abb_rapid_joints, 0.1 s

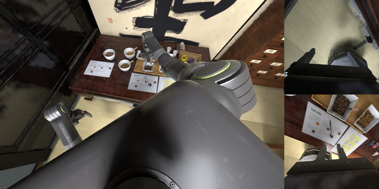R joints 38 28 54 25 -106 3, 562 -412 247, -21 3 -98, -17 -98 0, 34. L joints 8 2 106 2 -113 2, 424 234 217, 0 0 -100, 0 -100 0, 110. Torso joints 511. Camera 105 -35 865, 35 -24 -90, -56 -83 0
T_ROB_R: MoveAbsJ [37.7,27.5,54.0,25.2,-106.0,3.3], vmax, fine, tool0;
T_ROB_R: g_MoveTo 34.0;
T_ROB_L: MoveAbsJ [7.6,2.0,105.6,2.2,-112.8,2.4], vmax, fine, tool0;
T_ROB_L: g_MoveTo 110.0;
Set_torso [511.0];

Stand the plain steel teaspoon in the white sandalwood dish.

T_ROB_R: MoveAbsJ [37.7,27.7,54.8,25.4,-106.8,3.5], vmax, fine, tool0;
T_ROB_L: MoveAbsJ [7.8,2.1,106.2,2.4,-113.6,2.6], vmax, fine, tool0;
Set_torso [485.5];
